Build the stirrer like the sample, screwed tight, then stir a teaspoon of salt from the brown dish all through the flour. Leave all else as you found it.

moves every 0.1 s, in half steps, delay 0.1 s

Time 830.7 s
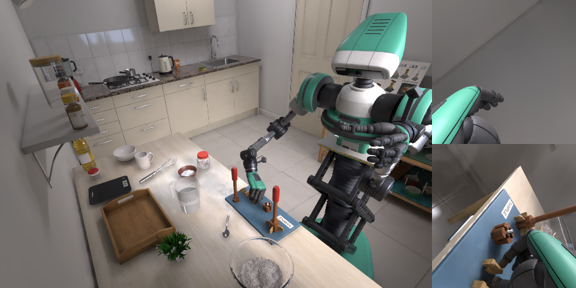C529 R531700471472594481555500417006t515531625i515562626m506544574r490540566l478539560e576655566 L573563370401488498497514599096t515512623i521394624m504394625r487393622l472396602e635650429

Rt500504500i500496500
Rt500506500i501494500 L500500500
Ri501494500
Rt500505500i501494500
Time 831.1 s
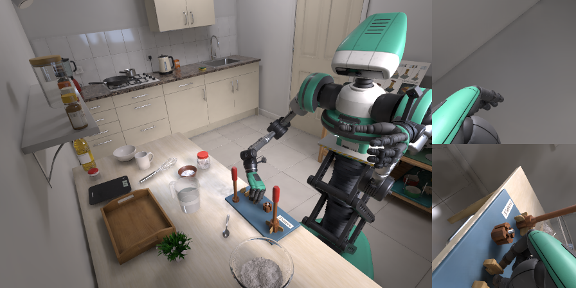C529 R531700470472594481555500417000t515535625i516558626m506544574r490540566l478539560e576655566 L573563370401488498497514599096t515512623i521394624m504394625r487393622l472396602e635650429

Rt500505500i501494500
Rt499505500
Rt500502499i500496499
Rt500505498i500494498m500500498r500500498l501500498
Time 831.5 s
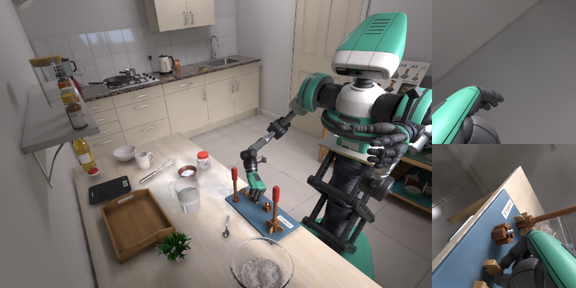C529 R531700470472594481555500417000t515539625i517555627m506544574r490540566l478539560e576655566 L573563370401488498497514599096t515512623i521394624m504394625r487393622l472396602e636650429

Rm500500497r500500497
Rt501505498m500500497l501500497
Rm500500497r500500497
hold
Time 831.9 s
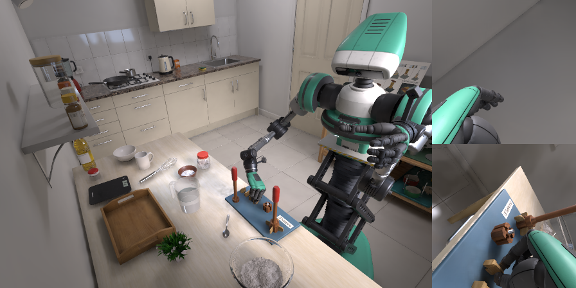C529 R531700470472594481555500417000t515539624i516554626m506544571r490540563l479539557e576655566 L573563370401488498497514599096t515512623i521394624m504394625r487393622l472396602e636650429

Rm500500498r500501498l500501498
hold
R500496500
R500490500
R503476497
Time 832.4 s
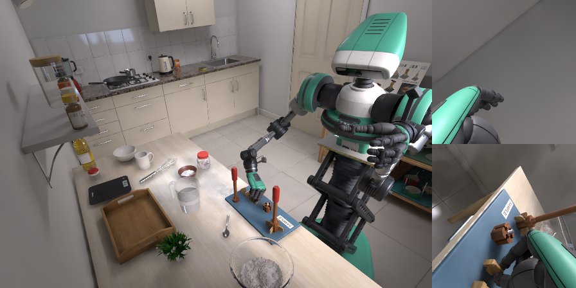C529 R531700470472594481555500417000t515539624i516554626m506544569r490541561l479540555e576655566 L573563370401488498497514599096t515512623i521394624m504394625r487393622l472396602e636650429

R505460491
R511454477496500499500
R520460458493504496500
R527474445490506496500
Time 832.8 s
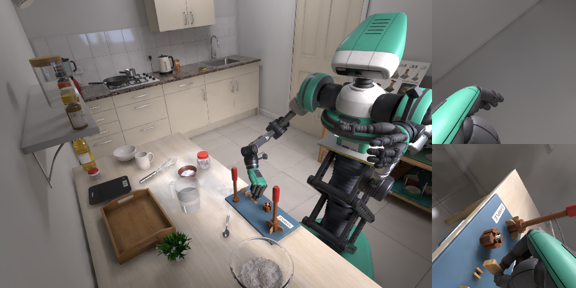C529 R532693468472594480555498417000t515539624i516554626m506544569r490541561l479540555e575654566 L573563370401488498497514599096t515512623i521394624m504394625r487393622l472396602e636650429

R529488440489506495500
R525502450490504496500
R516508466
R509506484
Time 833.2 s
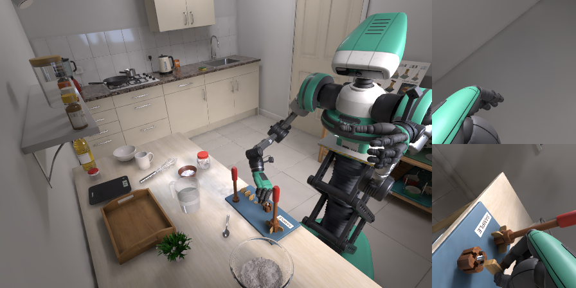C529 R538691457474593475552491415000t515539624i516554626m506544569r490541561l479540555e576657560 L573563370401488498497514599096t515512623i521394624m504394625r487393622l472396602e636650429

hold
R500500500
hold
hold
R499502501497496503500
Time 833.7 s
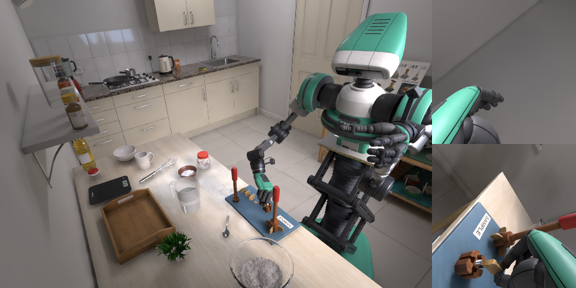C529 R538691455474593475552491415000t515539624i516554626m506544569r490541561l479540555e576658558 L573563370401488498497514599096t515512623i521394624m504394625r487393622l472396602e636650429

R499504504493490507500
R499506504
R500504503
R500504500
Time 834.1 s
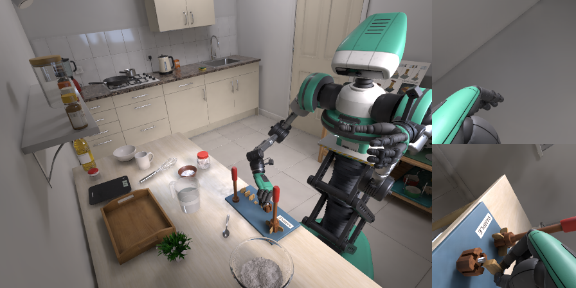C529 R538692456472591470556490417000t515539624i516554626m506544569r490541561l479540555e577657560 L573563370401488498497514599096t515512623i521394624m504394625r487393622l472396602e636650429

hold
hold
R499500501
hold
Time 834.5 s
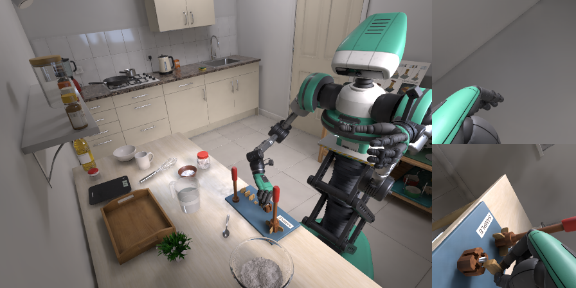C529 R538693456472591471556490417000t515539624i516554626m506544569r490541561l479540555e577658560 L573563370401488498497514599096t515512623i521394624m504394625r487393622l472396602e636650429

R497500503
R499502501
R500502500
R501502499
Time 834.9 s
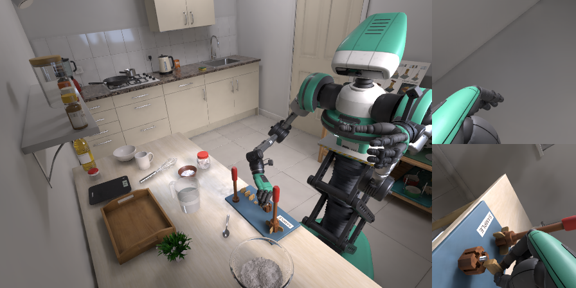C529 R537693456472591471556490417000t515539624i516554626m506544569r490541561l479540555e577657560 L573563370401488498497514599096t515512623i521394624m504394625r487393622l472396602e636650429

R503502497
hold
hold
hold
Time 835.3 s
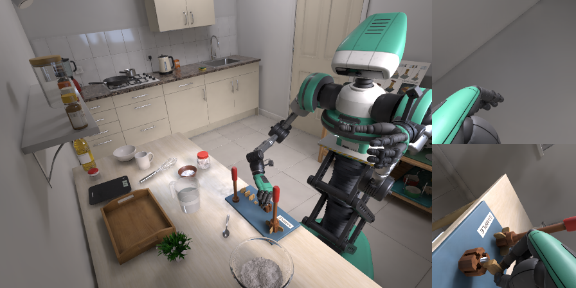C529 R538693455472591471556490417000t515539624i516554626m506544569r490541561l479540555e577658560 L573563370401488498497514599096t515512623i521394624m504394625r487393622l472396602e636650429

R500500503496504499500
R499504504493508499500
R499508504494508497500t500504499m500500499
R500512500
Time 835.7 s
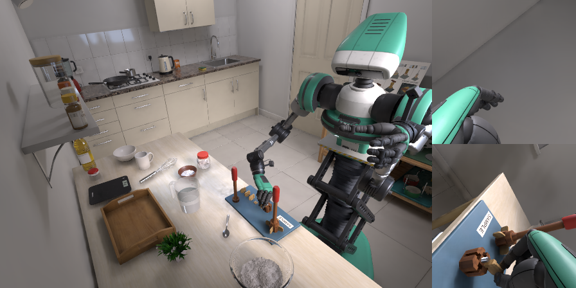C529 R538694456472591469553488416000t515539624i516554626m506544569r490541561l479540555e578658561 L573563370401488498497514599096t515512623i521394624m504394625r487393622l472396602e636650429

R500514500501500499500
R500514500501500499500
R500512500
R501512501
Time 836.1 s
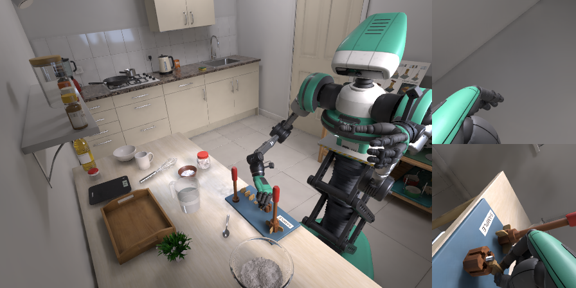C529 R538697456472591469552487415000t515538624i516554626m506544568r490541561l479540555e579659561 L573563370401488498497514599096t515512623i521394624m504394625r487393622l472396602e636650429

R500508503500504500500
R500502503500512500500
R499500504500530500500e531512508
R499500507500548500500
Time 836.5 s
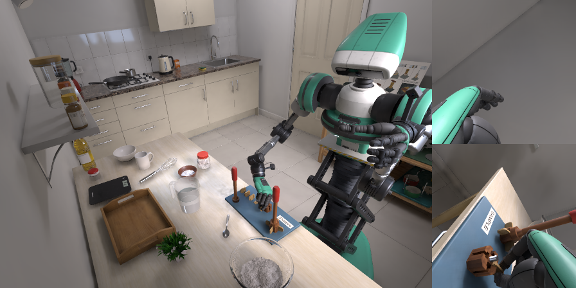C529 R537698456471591471547487413000t515538624i516554626m506544568r490541561l479540555e580659561 L573563370401488498497514599096t515512623i521394624m504394625r487393622l472396602e636650429

R500500511500562500500e575528502
R503498514499572501500e597534484
R503498517499580501500
R505498518500584503500e606526460
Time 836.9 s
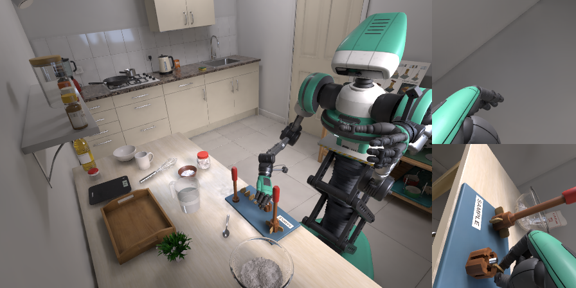C529 R537698460462591486505487401000t515538624i516554626m506544568r490541561l479540555e594664561 L573563370401488498497514599096t515512623i521394624m504394625r487393622l472396602e636650429

R506500517500586503500e578516464
R509498514500584503500e550510465
R510498512500584503500e531506461
R512498511500580503500e513504454
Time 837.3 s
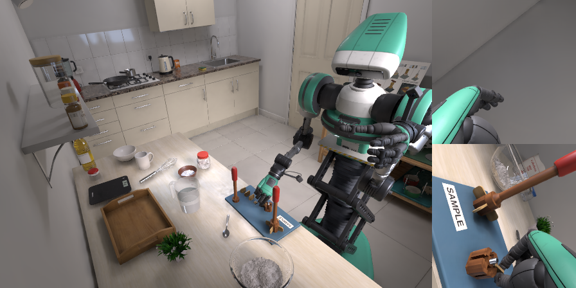C529 R538698464461591509450487415000t515538624i516554626m506544568r490541561l479540555e610668553 L573563370401488498497514599096t515512623i521394624m504394625r487393622l472396602e635650429

R512498508500572503500e497504456
R510500507500560500500e485504461
R507502504500542500500e481502471
R504504501500526500500e484500482
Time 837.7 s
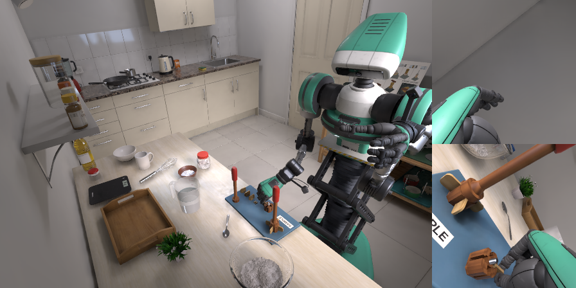C529 R541698466469591526417487446000t515538624i516554626m506544568r490541561l479540555e611669546 L573563370401488498497514599096t515512623i521394624m504394625r487393622l472396602e635650429

R501504501
hold
hold
hold
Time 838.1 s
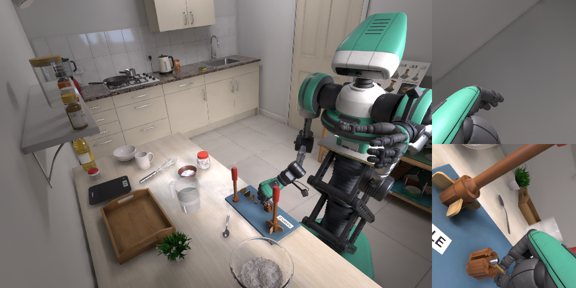C529 R541699467471591528413487453000t515538624i516554626m506544568r490541561l479540555e609669543 L573563370401488498497514599096t515512623i521394624m504394625r487393622l472396602e635650429

Rt502504499
Rt501502500i501498500
Rt500499500i500501500
hold
Rt500498500i500502500
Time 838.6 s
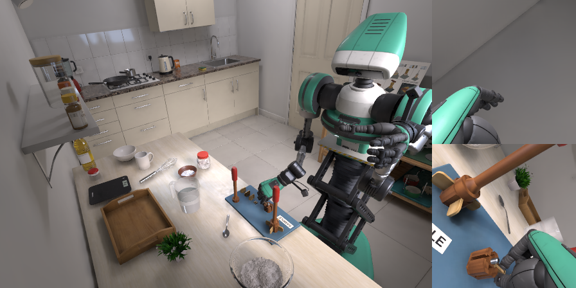C529 R541699467471591528413487453000t515538625i517554626m506544568r490541561l479540555e609669543 L573563370401488498497514599096t515512623i521394624m504394625r487393622l472396602e636650429

Rt500497500i500503500
Rt500495500i499505500
Rt500495500i499507500m500500503r500500502l500500502
Rt500497500m500499504r500499503l500499503
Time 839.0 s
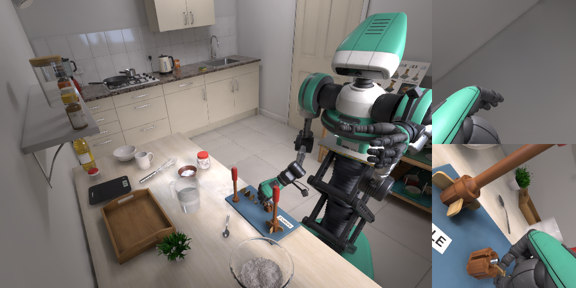C529 R541699467471591528413487453001t515535625i516557626m506544568r490541561l479540555e609669543 L573563370401488498497514599096t515512623i521394624m504394625r487393622l472396602e636650429

hold
Ri500501500m500500502r500500502l500499503
Rm500500502r500500502
Ri500500499
R500492500m500500502
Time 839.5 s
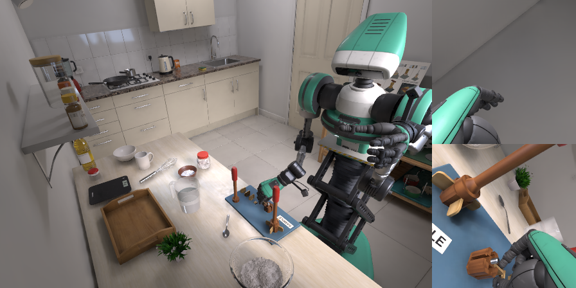C529 R541699467471591528413487453006t515532625i516562626m506543573r490540565l478539559e609669543 L573563370401488498497514599096t515512623i521394624m504394625r487393622l472396602e636650429

R500482500e483498503
R497474503501488499500e464496521
R490468507501472496500e456494541
R485476516502448489500e464490562
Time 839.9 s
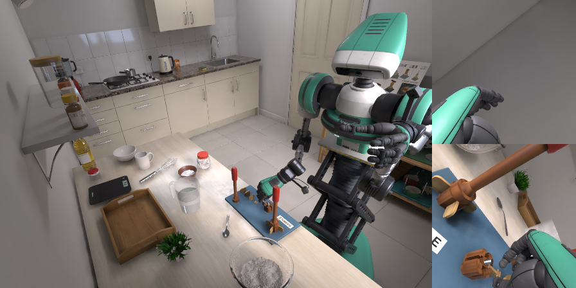C529 R541695467470591528415488448006t515532625i516562625m506543574r490540566l478539560e606668545 L573563370401488498497514599096t515512623i521394624m504394625r487393622l472396602e636650429

R478484520504428484500e456480582
R474492525504414484500e432466598
R472492526502410486500
R472494526502408489500
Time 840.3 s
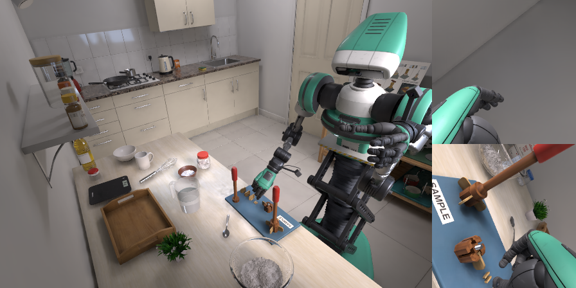C529 R536693470468594514450496413006t515532625i516562625m506543574r490540566l478539560e596665560 L573563370401488498497514599096t515512623i521394624m504394625r487393622l472396602e636649429

R471494525504408493500
R470494526503408497500e407414561
R468496528503408500500e422422539
R470498526501416501500e441444516
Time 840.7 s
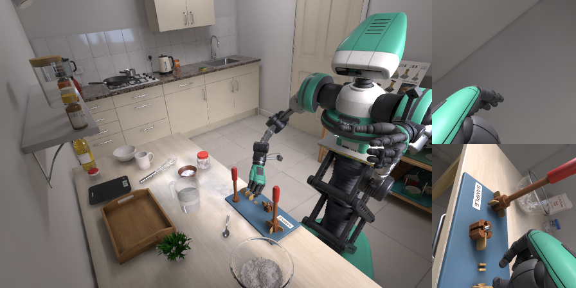C529 R531692475468595495512499401006t515532625i516562625m506543574r490540566l478539560e577650576 L573563370401488498497514599096t515512623i521394624m504394625r487393622l472396602e636650429

R472506521500428503500
R482512513500452503500
R490514507500476500500
R497510503500492500500
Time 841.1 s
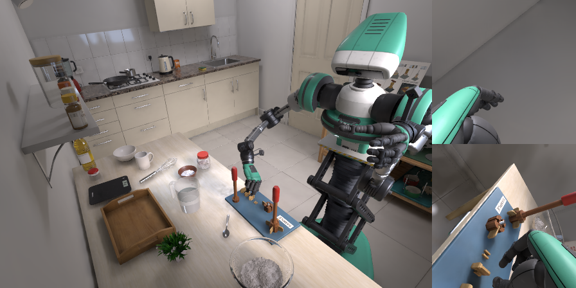C529 R527693477470594482552500415006t515532625i516562625m506543574r490540566l478539560e568642577 L573563370401488498497514599096t515512623i521394624m504394625r487393622l472396602e636650429

hold
hold
hold
R500508500501498499500
R500516500
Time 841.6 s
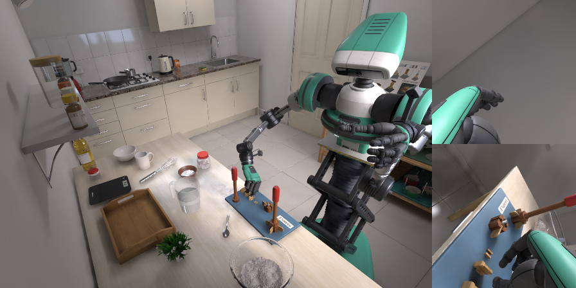C529 R527694478471594481554500416006t515532625i516562625m506543574r490540566l478539560e568642577 L573563370401488498497514599096t515512623i521394624m504394625r487393622l472396602e636650429

R500524500500498500500
R500526503500498500500
R500524503
R500516500
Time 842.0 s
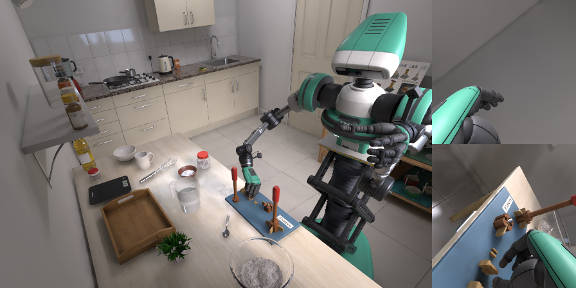C529 R527698478472594481555500417006t515532625i516562625m506543574r490540566l478539560e568644576 L573563370401488498497514599096t515512623i521394624m504394625r487393622l472396602e636650429

hold
hold
hold
Rt500506500i500496501
hold
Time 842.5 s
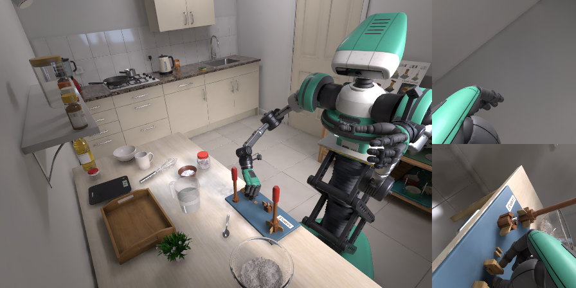C529 R527701478472594481555500417006t515532625i516562625m506543574r490540566l478539560e568644575 L573563370401488498497514599096t515512623i521394624m504394625r487393622l472396602e636650429

Rt500506500i500495500
Rt501506500i501493500
Rt500505500i501493500
Rt500505499i501494499
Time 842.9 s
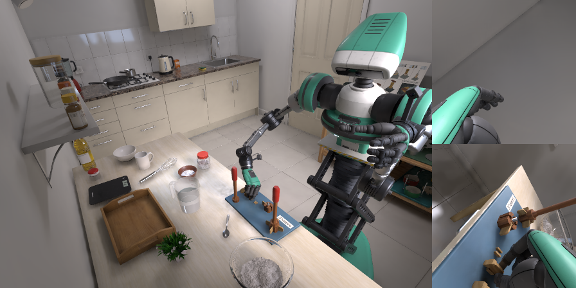C529 R527701478472594481555500417000t515538625i516557626m506543574r490540566l478539560e568644575 L573563370401488498497514599096t515512623i521394624m504394625r487393622l472396602e636650429

Rt501505498i501494498m500500499l501500499
Rt501506498m500500497r500500498l501501498
Rr500500497l501500497
Rt500505498m500500497
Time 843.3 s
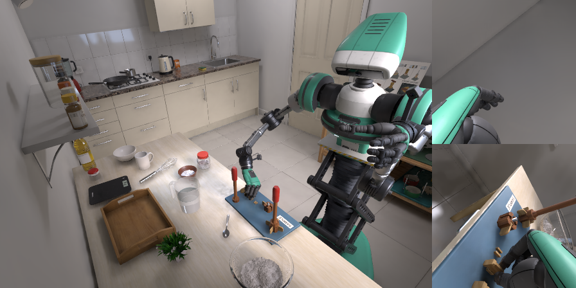C529 R527701478472594481555500417000t515540625i516555626m506543573r490540565l479539559e568644575 L573563370401488498497514599096t515512623i521394624m504394625r487393622l472396602e636650429

Rm500500497r500500497l500500498
R500498500
R500492500
R501484499
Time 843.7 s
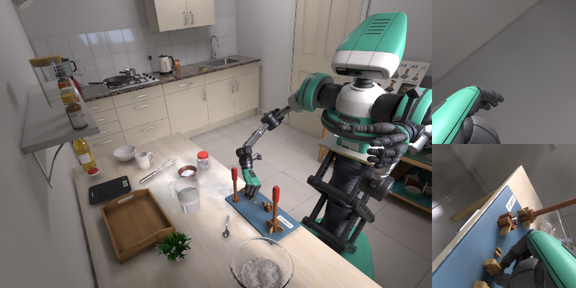C529 R527701478472594481555500417000t515540624i516555626m507543570r491540562l479539556e568644575 L573563370401488498497514599096t515512623i521394624m504394625r487393622l472396602e636650429

R504468496
R508456486
R519454468497498500500m500500499r499501499l500501499
R530466451494496497500
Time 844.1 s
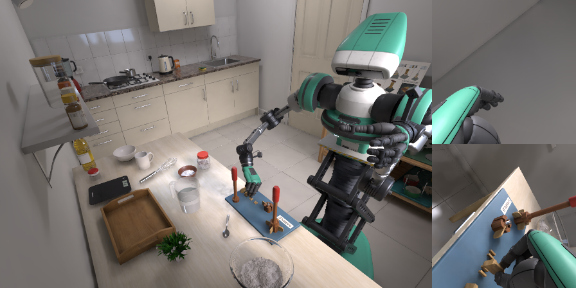C529 R527695477472594481555500417000t515540624i516555626m507543569r491540561l479539556e567643576 L573563370401488498497514599096t515512623i521394624m504394625r487393622l472396602e636650429

R539482435493494496500
R542492427491494495500
R539500430491494495500
R535504440493494496500
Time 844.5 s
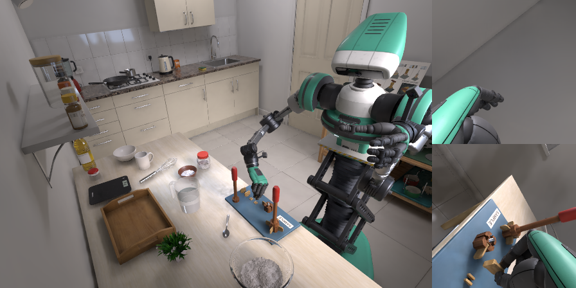C529 R534690464474594476558495419000t515540624i516555626m507543568r490541560l478541555e566646569 L573563370401488498497514599096t515512623i521394624m504394625r487393622l472396602e636650429

R526506458
R515506476
R505504491
hold
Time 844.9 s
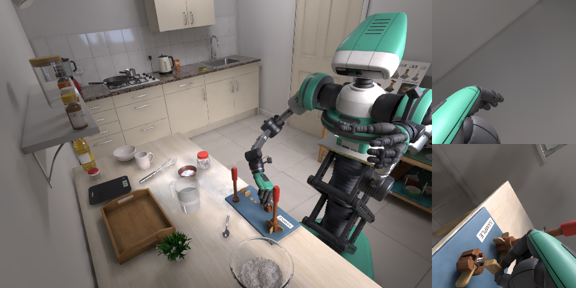C529 R540691455477593473560492421000t515540624i516555626m507543568r490541560l478541555e567650562 L573563370401488498497514599096t515512623i521394624m504394625r487393622l472396602e635650429

R500500500
R500500500t502504499
hold
R499502501494500500500
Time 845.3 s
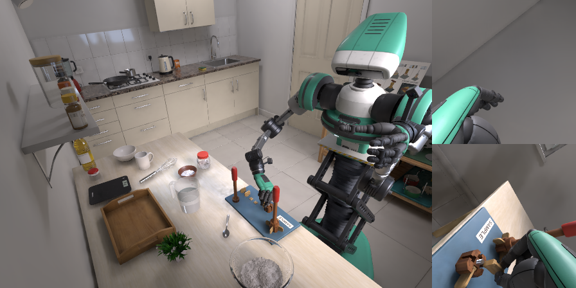C529 R540691454477593472560492421000t515540624i516555626m507543568r490541560l478541555e567650562 L573563370401488498497514599096t515512623i521394624m504394625r487393622l472396602e636650429

R497504503487500499500
R496506504484500499500
hold
R500502500
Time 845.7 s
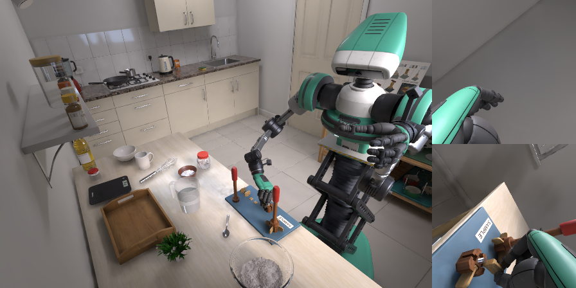C529 R539692455477591465560485421000t516539624i516555626m507543568r490541560l478541555e569651564 L573563370401488498497514599096t515512623i521394624m504394625r487393622l472396602e636650429

R501502499
R503504500
R503502500
hold
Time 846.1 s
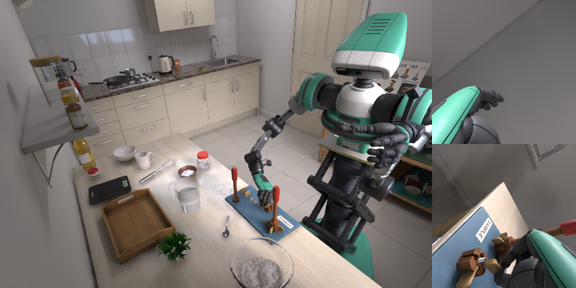C529 R539693455477591465560485421000t516539624i516555626m507543568r490541560l478541555e569651564 L573563370401488498497514599096t515512623i521394624m504394625r487393622l472396602e636650429

R501500499
hold
R501502499
R500502500
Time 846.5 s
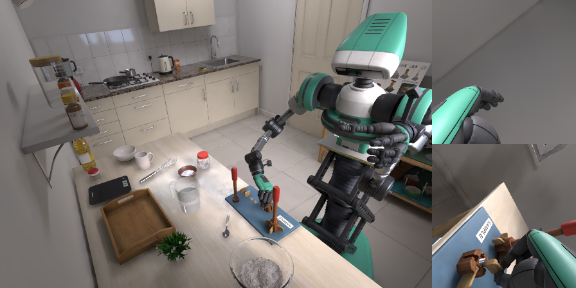C529 R540693454477591465560485422000t516539624i516555626m507543568r490541560l478541555e569651564 L573563370401488498497514599096t515512623i521394624m504394625r487393622l472396602e636650429

R499502501
hold
hold
hold
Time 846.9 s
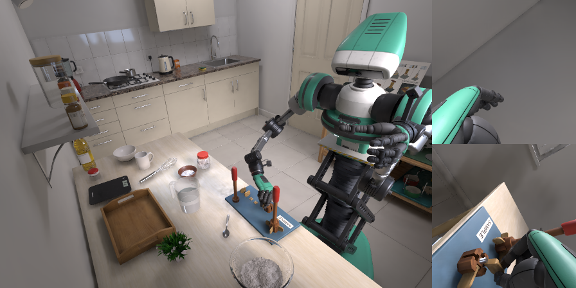C529 R539693455477591465560485422000t516539624i516555626m507543568r490541560l478541555e569651564 L573563370401488498497514599096t515512623i521394624m504394625r487393622l472396602e636650429

R501498499504496504500
R503496497507490507500
R504494498500492514500
R503496503491496516500
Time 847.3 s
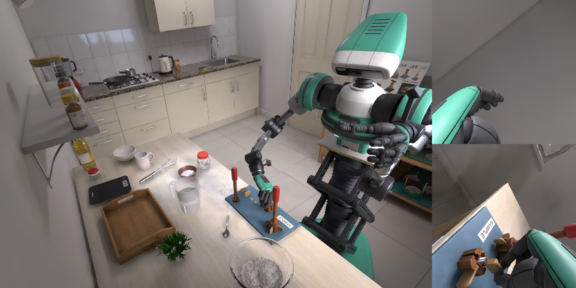C529 R540693454476591467564489424000t516539624i516555626m507543568r490541560l478541555e568651563 L573563370401488498497514599096t515512623i521394624m504394625r487393622l472396602e636650429

R502500504
R500502503496500504500
hold
R500504500
